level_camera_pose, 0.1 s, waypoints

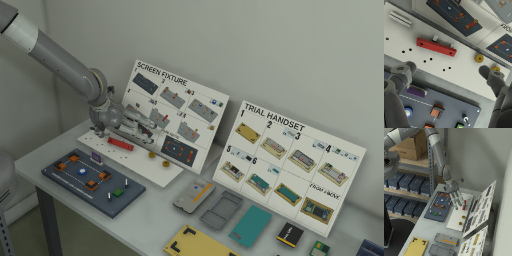R -192 852 1140, 24 90 36, 97 -18 -19, 116, tips 0 -71 176, 30 124 157, 0 69 178, -30 124 157. Base. Camera 964, 5 58 82, 100 -8 0
R452713535524590536597482481116t500500500i500500500m500500500r500500500 B500500500

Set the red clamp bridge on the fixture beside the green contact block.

R452715537524588541596486474117t500499500
